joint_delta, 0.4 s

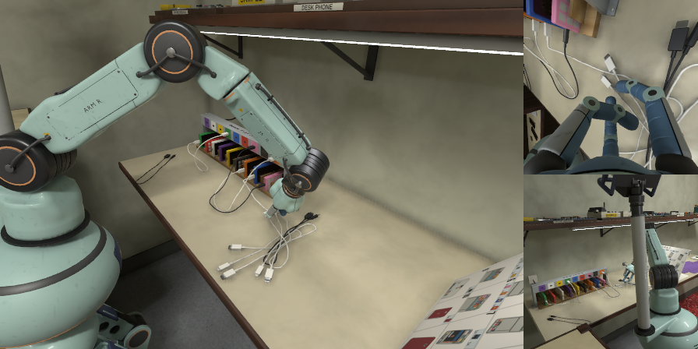R joints 37 46 87 45 65 41, 483 -193 51, 18 59 -78, -22 -75 -62, 27, tips 0 29 103, 15 8 146, -15 9 147. Torso joints 287. Base. Camera 1 -731 536, 55 69 -46, 79 -62 1

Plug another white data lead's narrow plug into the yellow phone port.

R496498524515481490501t500501500i500500500m500500500 B500500500
